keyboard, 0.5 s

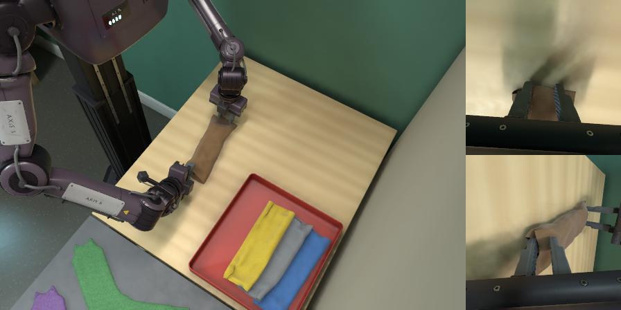R -107 1128 570, 32 59 74, 23 -81 54, 18. L 1 1140 775, -6 100 3, 87 7 -49, 31. Base. Camera 1957, 2 88 48, 100 -2 0

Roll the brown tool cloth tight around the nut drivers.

R> d1 s1 x8 L> d3 s1 x9
